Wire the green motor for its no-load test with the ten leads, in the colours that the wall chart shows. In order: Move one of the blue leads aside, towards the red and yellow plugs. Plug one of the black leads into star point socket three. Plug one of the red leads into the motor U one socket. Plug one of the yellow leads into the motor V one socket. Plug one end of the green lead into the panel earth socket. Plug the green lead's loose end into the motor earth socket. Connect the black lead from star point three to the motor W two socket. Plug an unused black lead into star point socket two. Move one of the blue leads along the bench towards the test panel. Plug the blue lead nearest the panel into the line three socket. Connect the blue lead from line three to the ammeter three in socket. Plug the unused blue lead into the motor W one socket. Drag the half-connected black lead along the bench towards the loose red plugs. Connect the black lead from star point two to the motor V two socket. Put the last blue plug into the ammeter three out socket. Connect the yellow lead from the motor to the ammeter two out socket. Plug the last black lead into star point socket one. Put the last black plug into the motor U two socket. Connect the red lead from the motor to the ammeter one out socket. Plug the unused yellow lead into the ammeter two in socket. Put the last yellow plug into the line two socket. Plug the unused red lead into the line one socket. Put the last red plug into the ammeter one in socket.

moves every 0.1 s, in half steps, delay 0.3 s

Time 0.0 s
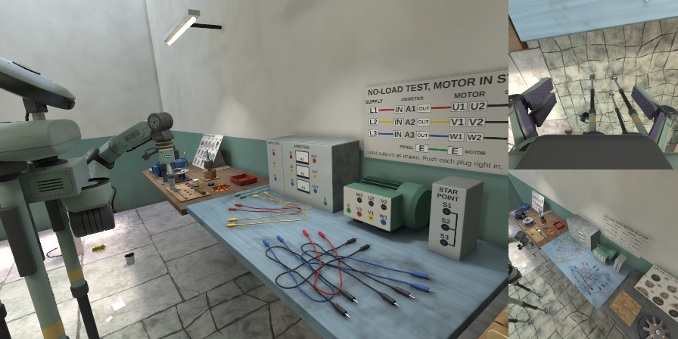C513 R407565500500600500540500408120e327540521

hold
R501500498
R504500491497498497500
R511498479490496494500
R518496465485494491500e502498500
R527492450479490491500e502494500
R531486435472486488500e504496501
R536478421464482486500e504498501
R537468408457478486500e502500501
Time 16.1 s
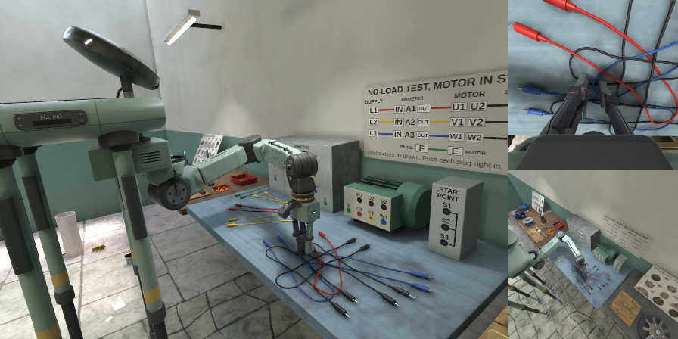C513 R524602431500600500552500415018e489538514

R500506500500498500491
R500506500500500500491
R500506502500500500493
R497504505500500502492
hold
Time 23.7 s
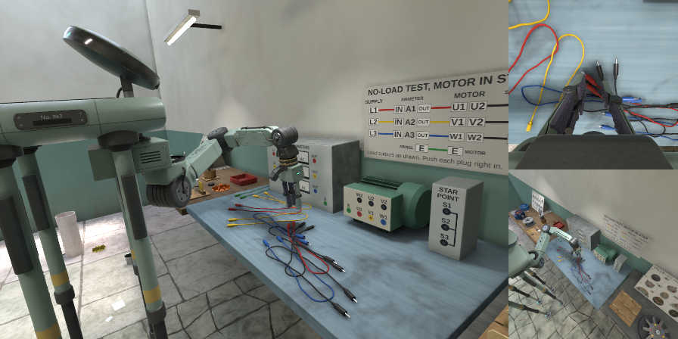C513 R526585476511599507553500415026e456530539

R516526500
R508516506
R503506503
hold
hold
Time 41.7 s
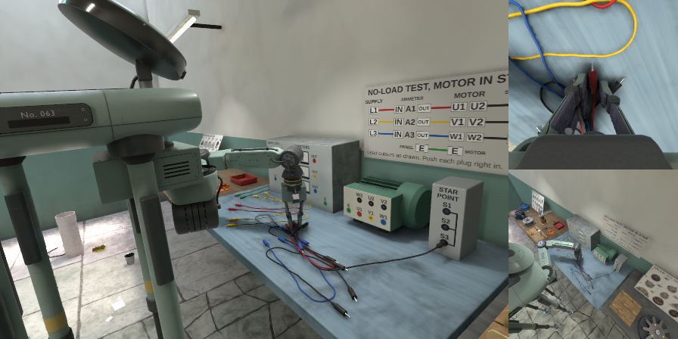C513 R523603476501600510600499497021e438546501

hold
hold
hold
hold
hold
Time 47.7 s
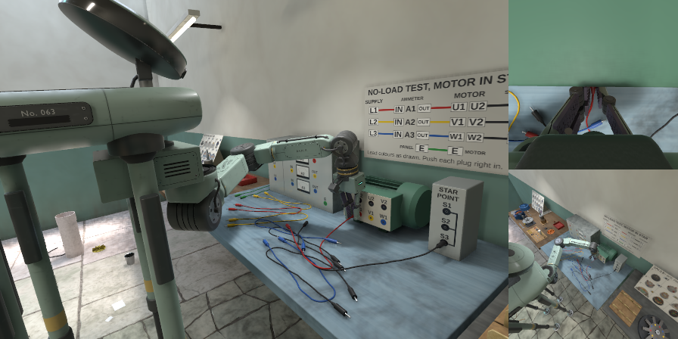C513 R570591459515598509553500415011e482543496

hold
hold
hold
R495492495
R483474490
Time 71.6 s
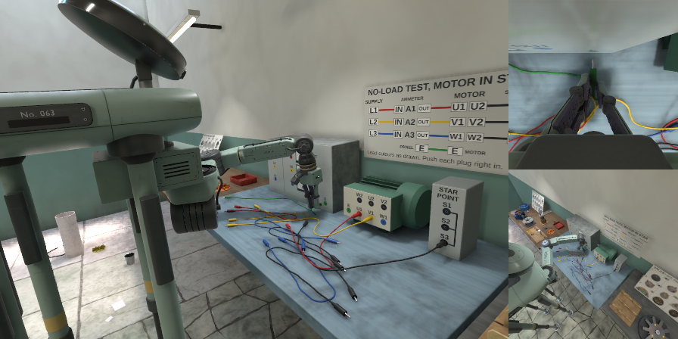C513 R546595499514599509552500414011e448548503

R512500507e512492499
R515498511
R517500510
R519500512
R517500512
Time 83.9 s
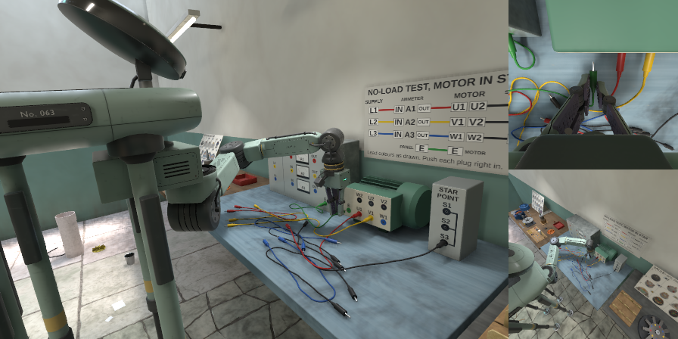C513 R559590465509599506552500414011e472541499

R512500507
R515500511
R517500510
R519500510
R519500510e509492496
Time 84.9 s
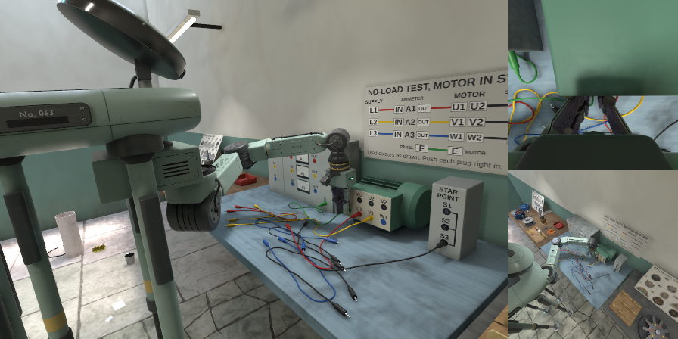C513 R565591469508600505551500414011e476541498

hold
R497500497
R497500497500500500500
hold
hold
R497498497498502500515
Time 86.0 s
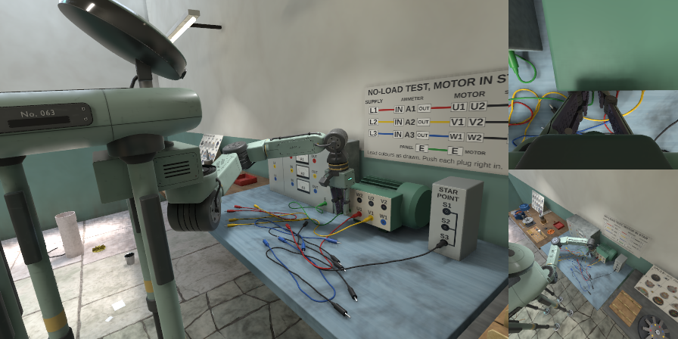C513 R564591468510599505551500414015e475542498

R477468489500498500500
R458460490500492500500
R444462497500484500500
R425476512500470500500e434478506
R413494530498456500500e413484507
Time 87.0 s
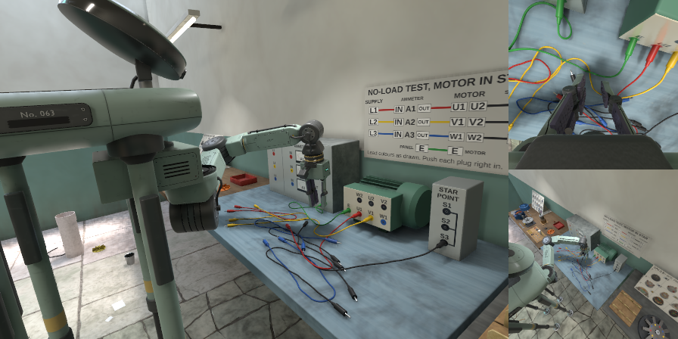C513 R542582471508599508575499434026e454536500

R501524512500496500500
R504514507
hold
hold
hold
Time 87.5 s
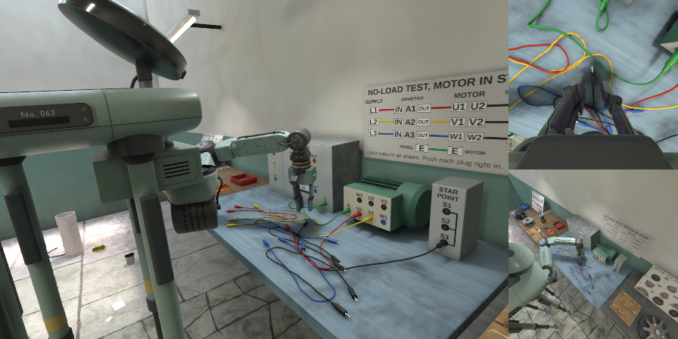C513 R533589477506599509586500449026e445539501

R497516495e498496499
R491534488500498502500e496504501
R490542486
R490542486500498500500
R494534491
R497528495
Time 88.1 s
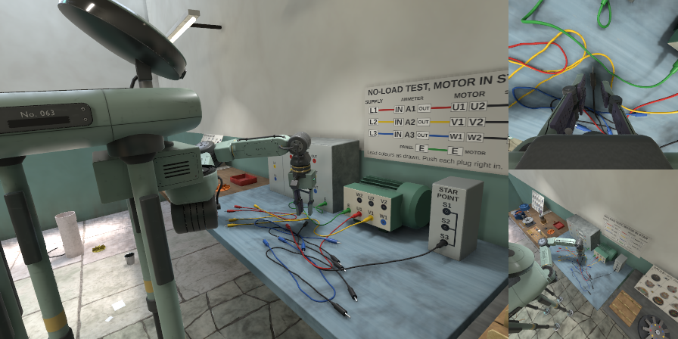C513 R533592477505599509586500450026e444540501

R500522498
R500518498
R500512498
R500504500
hold
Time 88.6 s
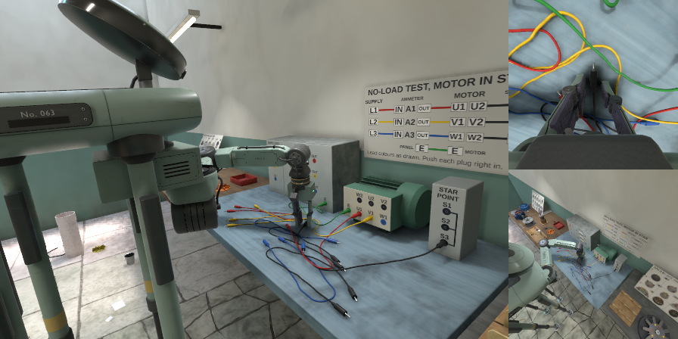C513 R531602474505599509587500451026e444544502

R500504500500498500474
hold
hold
hold
hold
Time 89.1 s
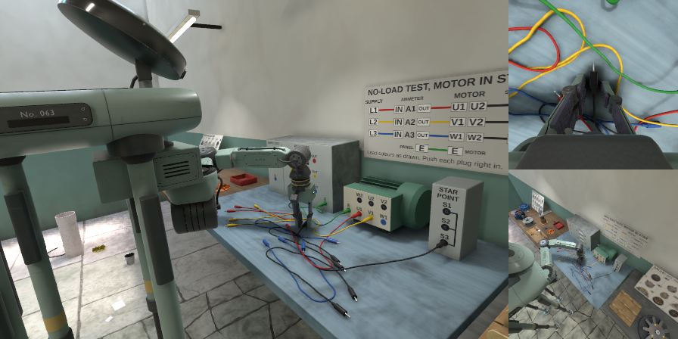C513 R531603474504599510587501451025e444545502

hold
hold
hold
hold
hold
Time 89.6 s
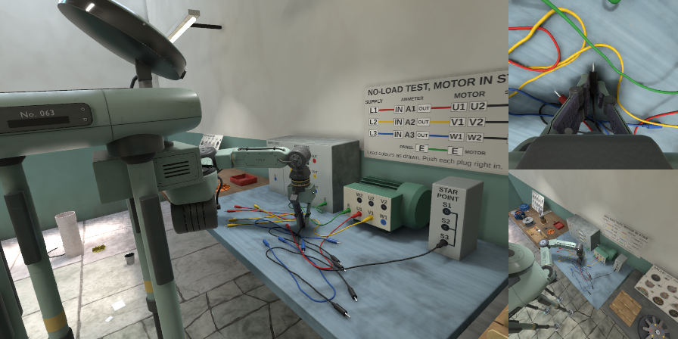C513 R531603474504599510587501451011e444545502

R502488493
R503472489
R500454484e505470495
R501442479
R502446481
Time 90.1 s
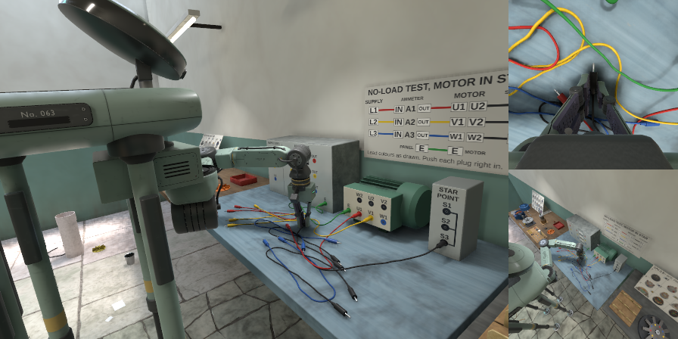C513 R531601474505599510587500451011e444544502

R501456485
R501468487
R500478492
R501488496
hold
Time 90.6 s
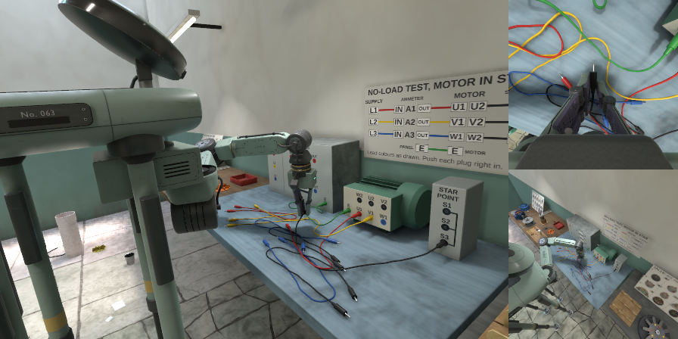C513 R531588469505599510587500451011e446537500

R500500500
hold
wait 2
R515492492500508500500
R533484484500518500500
R551474473500526500500e558482494
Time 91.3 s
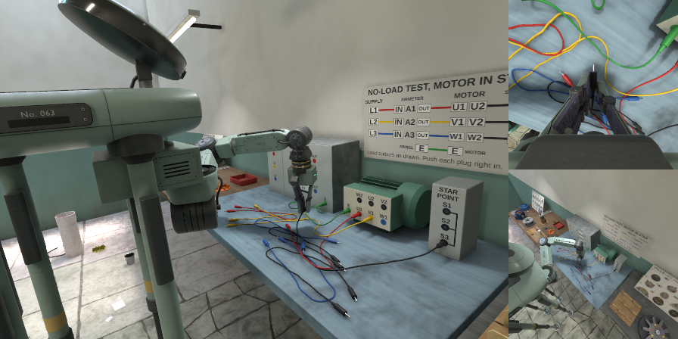C513 R531586468505599509587500451011e447536500

R563468464502534500500
R574462457501540498500
R578462458501540498500
R571468464500536498500
R561478473500530498500e558494484
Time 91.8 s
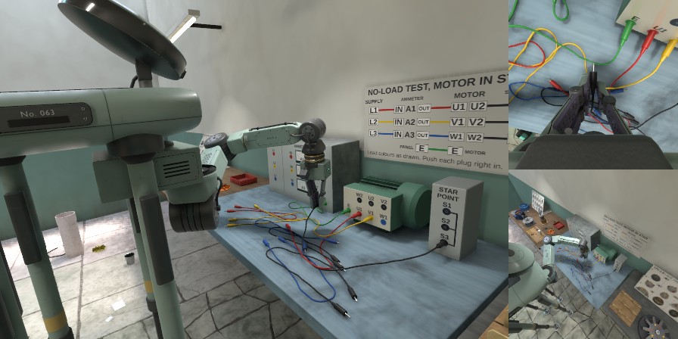C513 R544579461507599509574501433011e459533499

R552496487501520498500e544498487
R544514502501510498500e531508492
R531520509500506498500e518512498
R519518510
hold
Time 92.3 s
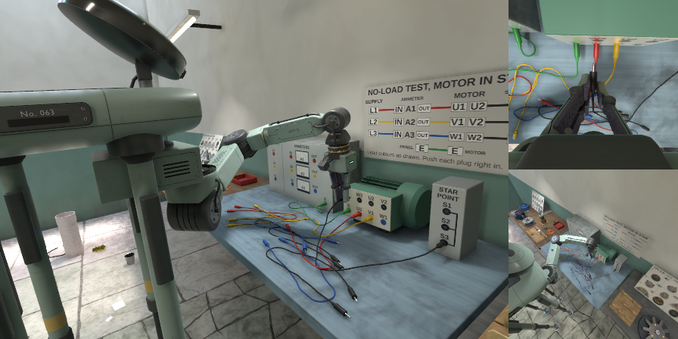C513 R561574454510599507553501415011e478531495

R500504502
hold
R500500500
hold
hold
R505504503500498500500
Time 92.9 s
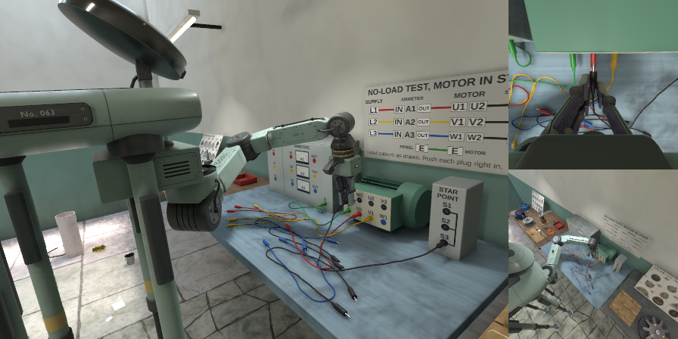C513 R565577456510599506552500414011e480534495

R509508504
R510506506
R510502506
R512500507
R512500507
R515500509
R517500510
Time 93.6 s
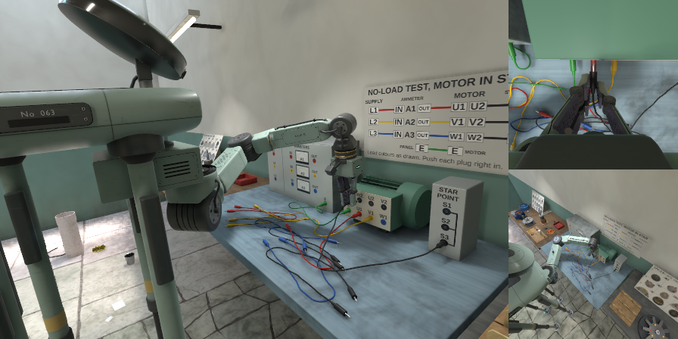C513 R567578457510599506552500415011e482534494

R519502512
R517502510
R515502509
hold
hold
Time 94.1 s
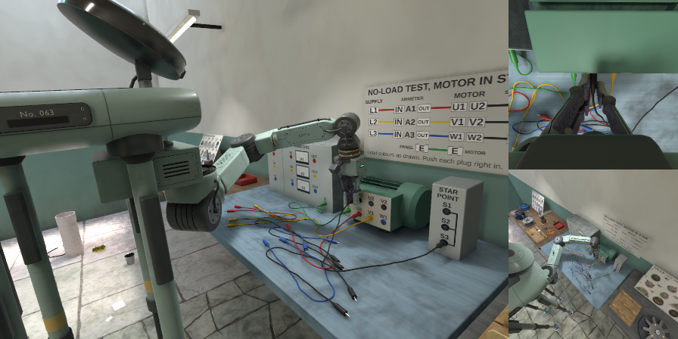C513 R570578459510599506552500415011e484535493

R502502501
R498502499
R497500497
hold
R498500499
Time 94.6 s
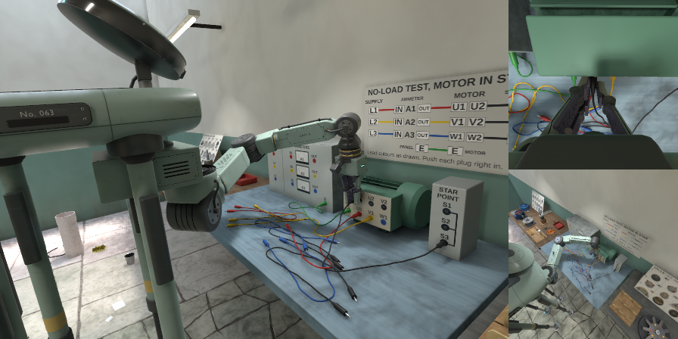C513 R570578459510599506552500415011e484535493

hold
R498500499499500502515
hold
R500500498500500500500
hold
R498498499
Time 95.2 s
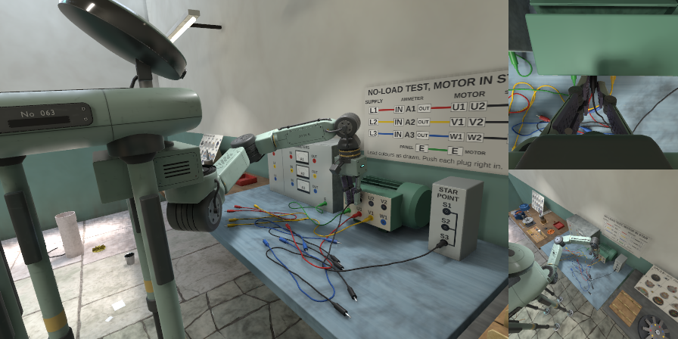C513 R570578459510599506553500415016e484535494

R488482495e491484498
R478466487500502500500e485474498
R467458475500512500500
R461462466500524500500
R464482463500540500500
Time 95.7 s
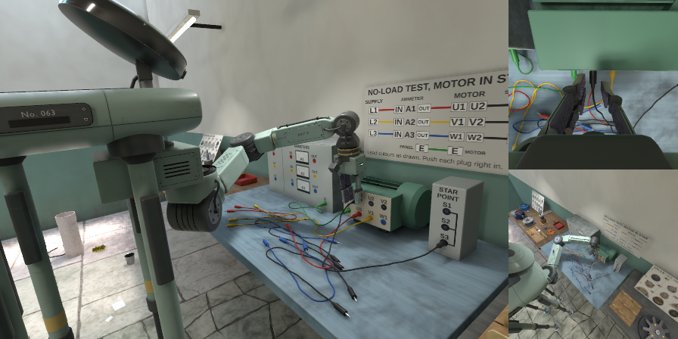C513 R569577458510599506552500415026e483534493

R473504463500550500500
R476514463500556500500e494524510
R476514463500556500500e494524510
R477514464500556500500e498526509
R477514464500556500500e500528508
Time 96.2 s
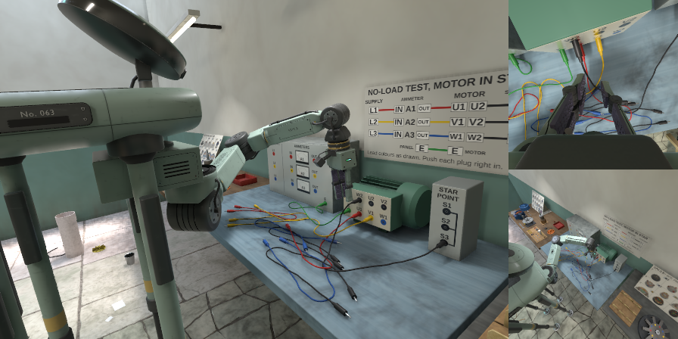C513 R560571449513599503521500402026e479533495

R477514464498556500500e502532508
R476516463498558500500e507532504
R477516464500556498500e505532505
R476514463500558498500e511530502
R476514463498556500500e513530501
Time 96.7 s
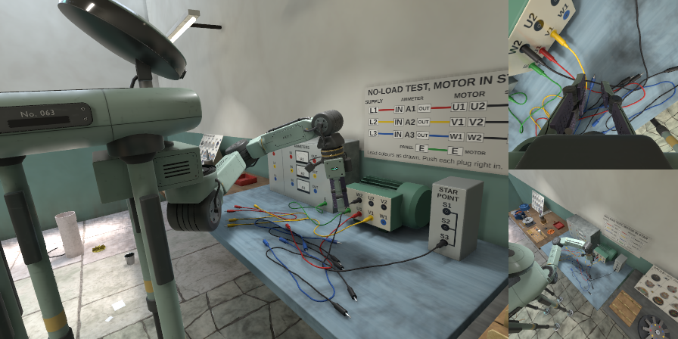C513 R553575439513599496468500405026e479540497

R478516462498556500500e506506499
R476514463498558500500e501492498
R477512464498556500500e508504498
R480514468498552500500e514520499
R482516469498546500500
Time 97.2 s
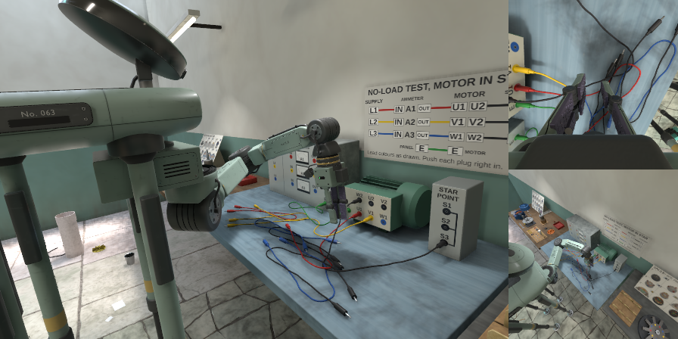C513 R547579429510599489423500436026e481547497

R487518470498536500500
R491524473500526500500
R498528482500514500500
R501526487
R501514494
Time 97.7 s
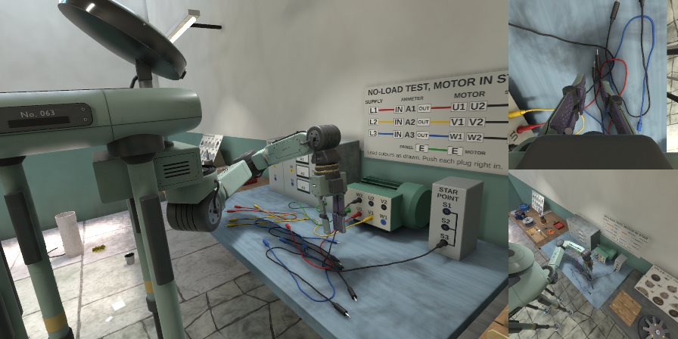C513 R542583420504599484404500473026e485551496

R501504498
hold
R500500500
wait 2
R504514484504500499495
R508528467506502501500
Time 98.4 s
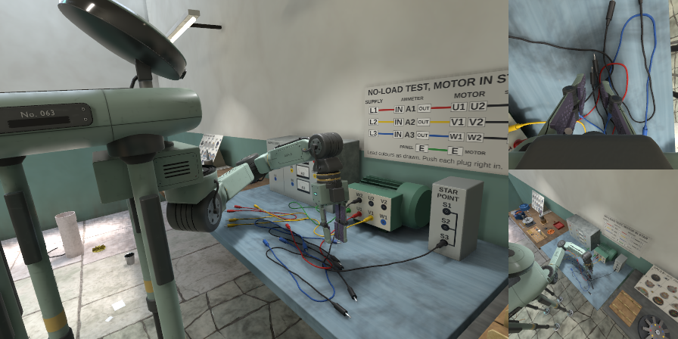C513 R542588418503599484403499477026e487554496

R511538454509504502500e551488473
R511540452511504502500e556486468
R508536459509502502500e547490472
R507532469506502501500e534500479
R504528484
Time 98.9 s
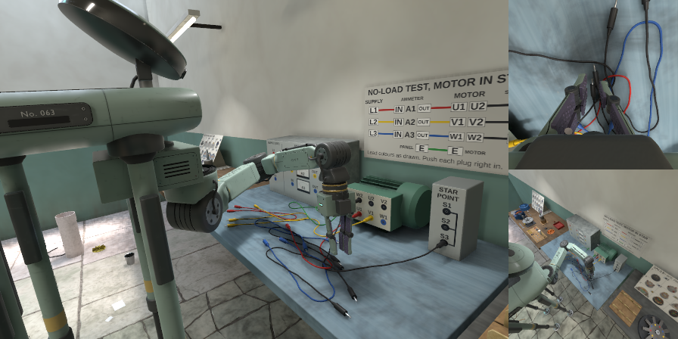C513 R544594410502599489402500479021e494553492

R503524495
R510516508
R520508516
R528502520
R527500518
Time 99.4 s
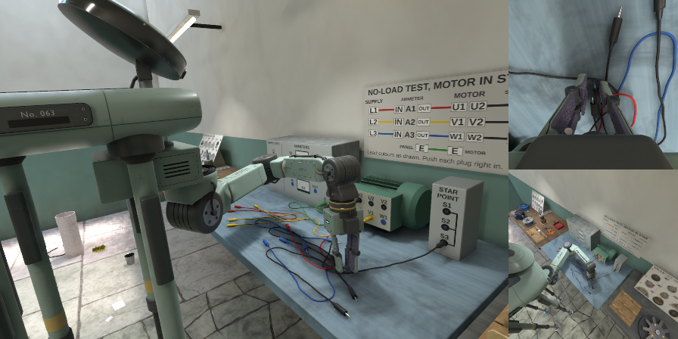C513 R545601405502600493402500480021e502553488

R516500504
R502500491
R486500485
R475498483e501492498
R476494485e498486500
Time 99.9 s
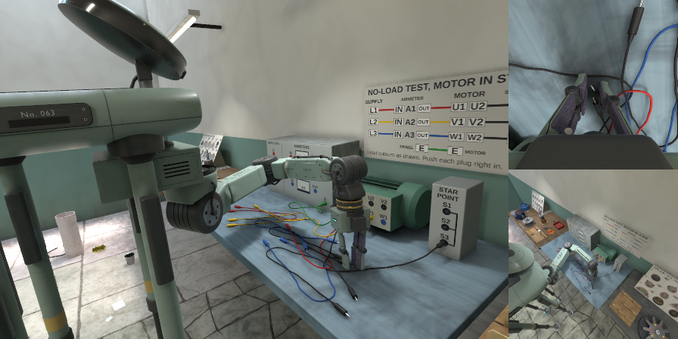C513 R551602408501600493402500480021e502555488

R481486490500500500505e498488500
R488472503498494500500
R498462517496488501500
R501464531494482499500
R501474539493476498500
